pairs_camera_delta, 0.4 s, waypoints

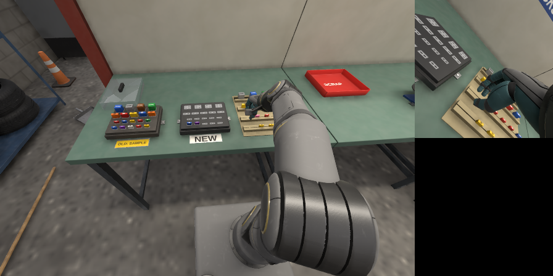R 169 -93 611, -2 54 84, -11 -84 54, 14, tips 12 26 104, 20 52 105, 5 53 105. Base. Camera 505, 0 -62 -78

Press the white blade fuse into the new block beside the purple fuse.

position x=+117 y=+2 z=+11 rotation rx=+0.0 ry=+0.7 rz=+0.8 grip=+1 thumb thumb_x=+0 thumb_y=+0 thumb_z=+0 index index_x=+0 index_y=+0 index_z=+0 middle middle_x=+0 middle_y=+0 middle_z=+0 | base forward=+0 left=+0 turn_left=+0.0
